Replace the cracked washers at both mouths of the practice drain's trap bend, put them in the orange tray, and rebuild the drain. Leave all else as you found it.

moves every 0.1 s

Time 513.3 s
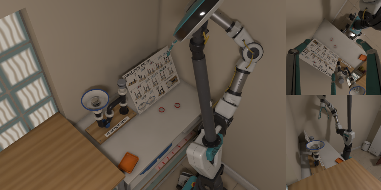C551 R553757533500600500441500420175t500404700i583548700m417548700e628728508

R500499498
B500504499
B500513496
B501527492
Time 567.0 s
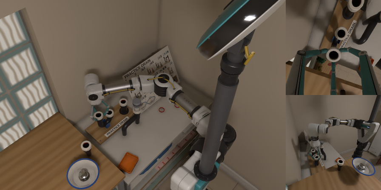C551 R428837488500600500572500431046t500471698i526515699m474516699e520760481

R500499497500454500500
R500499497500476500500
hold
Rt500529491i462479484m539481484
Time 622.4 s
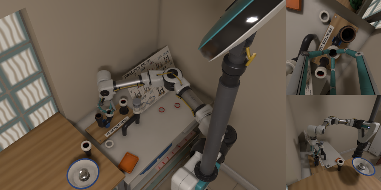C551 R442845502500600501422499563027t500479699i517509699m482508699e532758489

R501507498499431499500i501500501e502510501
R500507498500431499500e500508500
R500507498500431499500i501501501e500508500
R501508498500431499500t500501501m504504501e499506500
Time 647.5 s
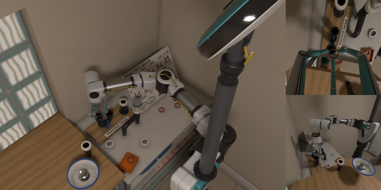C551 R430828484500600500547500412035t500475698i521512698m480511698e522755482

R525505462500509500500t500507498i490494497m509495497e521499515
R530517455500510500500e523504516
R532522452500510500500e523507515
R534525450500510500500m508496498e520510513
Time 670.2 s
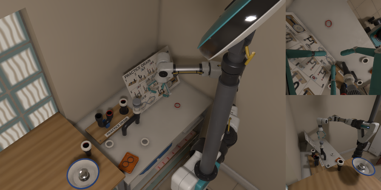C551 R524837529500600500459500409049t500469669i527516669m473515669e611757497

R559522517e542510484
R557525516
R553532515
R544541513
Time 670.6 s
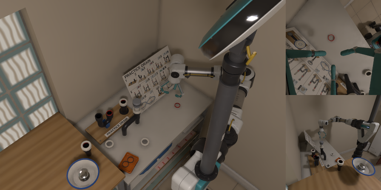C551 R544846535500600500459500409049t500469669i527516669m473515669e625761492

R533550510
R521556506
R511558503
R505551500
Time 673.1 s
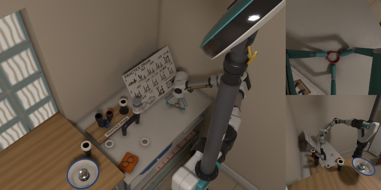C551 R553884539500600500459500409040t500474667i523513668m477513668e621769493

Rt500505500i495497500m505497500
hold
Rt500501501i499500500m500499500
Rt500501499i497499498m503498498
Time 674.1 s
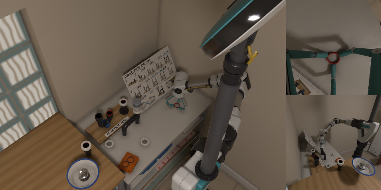C551 R553885539500600500459500409035t500476666i521512667m479512667e621769493

R500492498
R500488498
R500486498i495498498
R500487498
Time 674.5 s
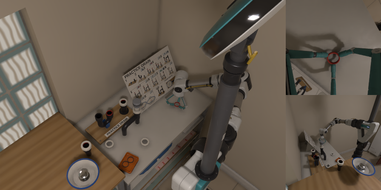C551 R553881539500600500459500409035t500476666i521512667m479512667e622768493

R500488499m505498498
R500491499
hold
hold
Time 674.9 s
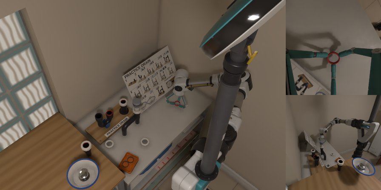C551 R553879539500600500459500409035t500476666i521512667m480512667e623768492

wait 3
R500486499
R500473498
R500455498
R500444498
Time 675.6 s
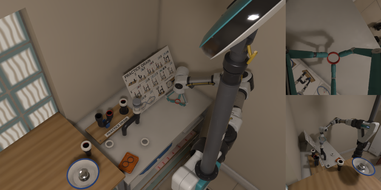C551 R553872539500600500459500409035t500476666i521512667m480512667e626766491

R500435499
R500432498
R500431498
R499431498
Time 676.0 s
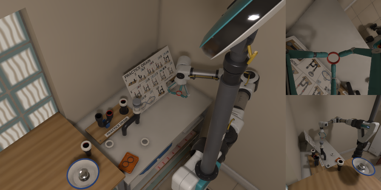C551 R553849539500600500459500409035t500476666i521512667m480512667e630763489

R495431497e500487501
R489434494e494486504
R476443488e483485508
R462457483e475484512
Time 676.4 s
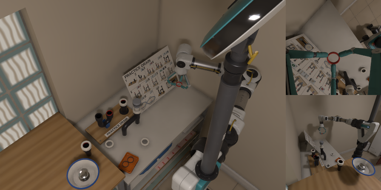C551 R549826537499600500459500409035t500476666i521512667m480512667e628759490

R449474478e467485515
R441487475e462485516
R438497473
R437500474
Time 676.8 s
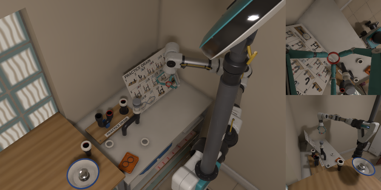C551 R530820530500600500459500409035t500476666i521512667m480512667e615753495

R437502473
R438502473e451492512
R437502473e448491510
R437502473e448492507
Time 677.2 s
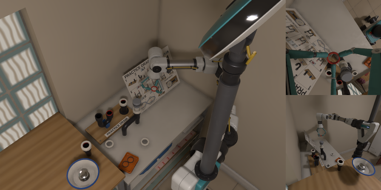C551 R508821521501600500459500409035t500476666i521512667m480512667e597749500

R437501473e446494505
R438501473e445494502
R438501474
R438502473
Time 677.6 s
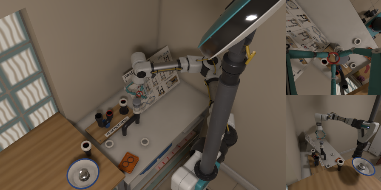C551 R486822512501600499459500409035t500476666i521512667m480512667e577747501

R437502473501499501500
R437502473e442499490
R438502473
R438501473
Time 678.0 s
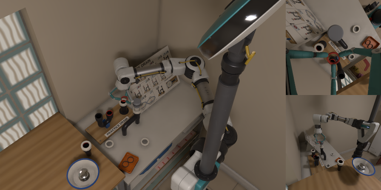C551 R464823503500600500460500408035t500476666i521512667m480512667e556746497

R437501473
R437502473e437504474
R439505474
R442510475
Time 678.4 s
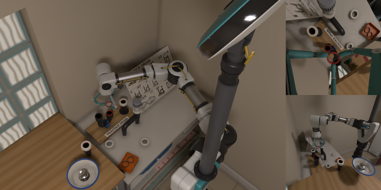C551 R442825494501600500460500408035t500476666i521512667m480512667e534747488

R453522479
R466533485
R482534492i496497499m504497498
R493528496e490516495
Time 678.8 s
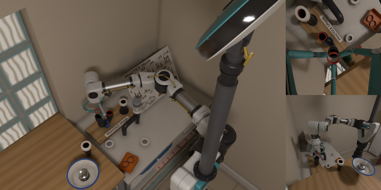C551 R428834488501600500460500408035t500476666i521512667m480512667e520754480

R499516498e495507498
Re498503499
hold
hold
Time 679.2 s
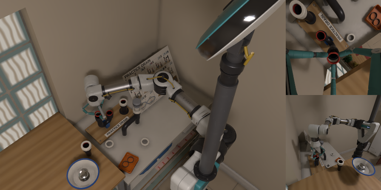C551 R428839488500600500460500408035t500476666i521511668m479512667e520756480

hold
R500506499
R501512499
R501514499
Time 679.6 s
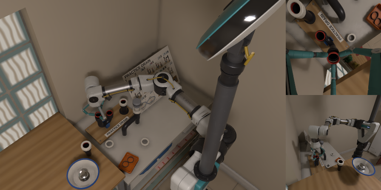C551 R428841488500600500460500408035t500476666i521511668m479512667e520757480

R501511499
hold
hold
hold
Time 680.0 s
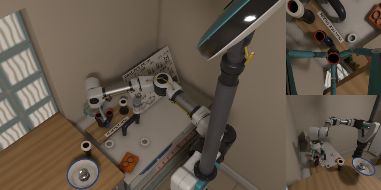C551 R428843488500600500460500408035t500476667i521511667m479512667e520759480

R500500499
Ri497498499m503499499
Rt500501500i499499500m501499500
Rt500499500i501500500m499500500
Rt500498500i501501500m499501500
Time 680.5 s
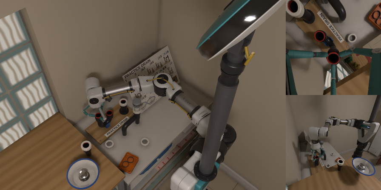C551 R428844488500600500460500408036t500475667i522512667m479512667e520759480

Rt500498500i502501500m498501500
Rt500498500i503502501m498501500
Rt500496503i506503503m496503502
Rt500496501i506504503
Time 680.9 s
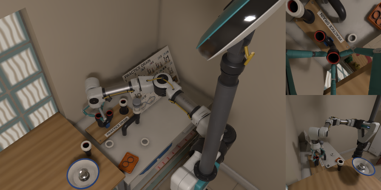C551 R428844488500600500460500408045t500471669i525514668m475514668e520759480

Rt500497501i505504503
Rt500499500i501501500
R500497498i499500500m499500500
R500489498
R500480498
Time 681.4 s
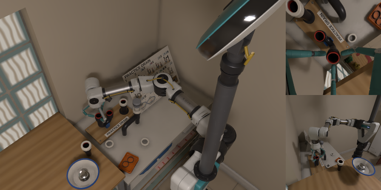C551 R428843488500600500460500408049t500469669i527516669m473515669e520758480

R501473499
R501473499
R500480499
hold
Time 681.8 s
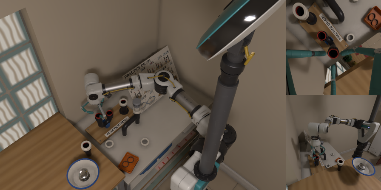C551 R428835488500600500460500408049t500469669i527516669m473515669e520755480

hold
hold
hold
Rt500497503i502501503m498501503
Rt500482517i514508517m486508517
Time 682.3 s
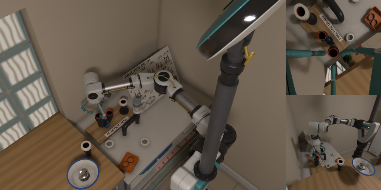C551 R428834488500600500460500408053t500467671i528516671m472516671e520754480

Rt500459528i534520528m466520528
Rt500447524i541524525m459524525
Rt500459512i534519513m466520513
Ri523513503m477513503
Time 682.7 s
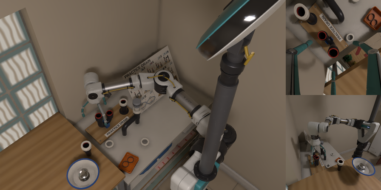C551 R428834488500600500460500408164t500408700i576544700m424544700e520754480

Rt500492500i511506500
Ri505503499m495503499
hold
R501493498t500506500i496497500m505497500e497494498
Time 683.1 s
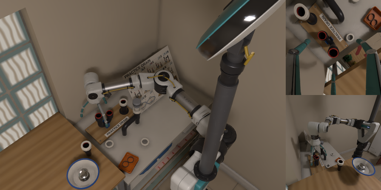C551 R428834488500600500460500408175t500404699i583548700m417548699e520754480

R502482498t500512500i490495500m510494500
R507474496t500512500i490495500m510494500
R516472493t500511500i491495500m509495500
R528483489500499500500t500512500i491494500m510495500
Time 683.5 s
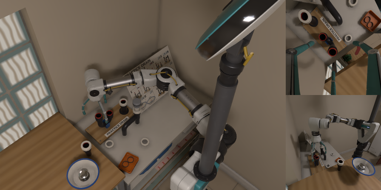C551 R431826487500600500460500408149t500420700i570541700m430541700e523750481

R540499486t500511500i491494500m510495500
R549515483500498499500t500511500i491495500m510494500e542501526
R555525482t500512500i491495500m510494500e546505526
R556529480499498499500t500512500i491495500m510494500e547509524
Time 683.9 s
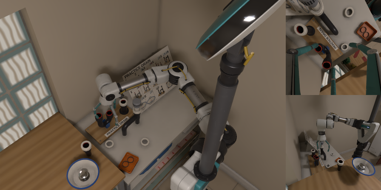C551 R448831482500600501462501408119t500436700i558534700m443533700e537748490

R557530480499498500500t500511500i491495500m510494500e545510521
R556530480499498500500t500512500i491495500m510494500
R556530480499498500500t500512500i491495500m510494500
R556531480500498499500t500512500i491494500m510494500
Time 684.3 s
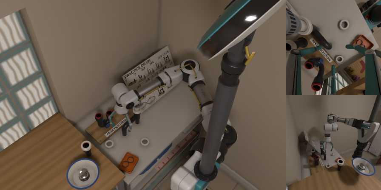C551 R468842475499600500464500407090t500451700i547527700m456526700e554752498

R556530480500498499500t500512500i490494500m510494500
R556531480500498499500t500505500i490494500m509495500e541514509
R556530480499498500500t500504500i491495500m504497500
R550533482499498500500t500502500i495498500m503498500
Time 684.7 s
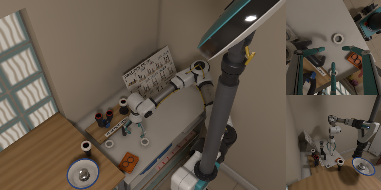C551 R488854469500600500466500406068t500460700i536520700m465520700e568757501

R541537485t500504499i497498499m504498499
R527536490500499499500t500511498i489493497m514492497
R514531494500499499500t500499500i499499500m501500500
R505520497t500497501
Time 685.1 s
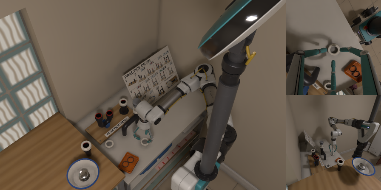C551 R497866466500600500468500405055t500465699i530517699m472516699e576764502

Rt500494501
hold
R500500499
Rm499500500
hold
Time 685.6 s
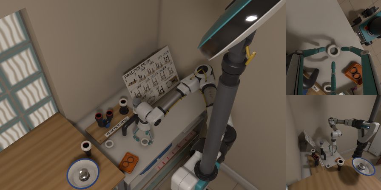C551 R497867466500600500468500405063t500461699i533519700m467519699e576766502

hold
hold
R501509498
R501519497e499508500
R501523497
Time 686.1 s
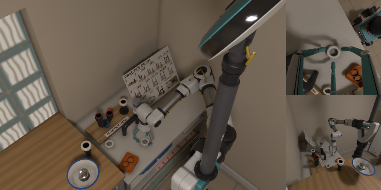C551 R497872466500600500468500405063t500461699i533519700m467519699e575767502

R500520498
R500512499
R500506499
R500501499
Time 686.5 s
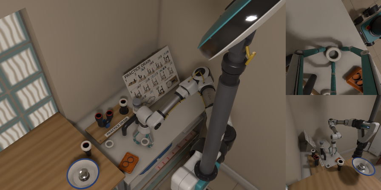C551 R497876466500600500468500405063t500461699i533519700m467519699e574770502

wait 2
Rt500503500i497499500m502499500
Rt500508500i495498500m504498500
Rt500505500m504498500
Rt500505500i495497500m504498500
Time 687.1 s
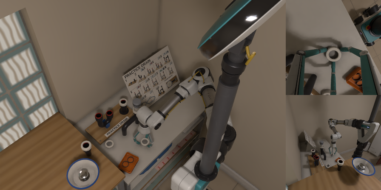C551 R497876466500600500468500405054t500468700i529517700m470517700e574770502

Rt500504500i495497500m504498500
Rm504498500
Rt500508498i490494497m510494498
Rt500522493i472483489m528484490
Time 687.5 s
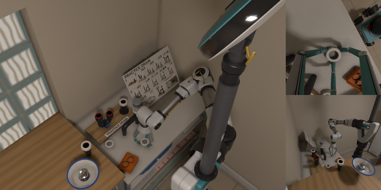C551 R497876466500600500468500405049t500470699i527516700m473516700e574770502

R500497499t500534488i458475481m541476482
R500487498t500529490i462477484m538478484
R500474498t500526491i464478485m536479485
R500458498t500525492i466479486m534480486
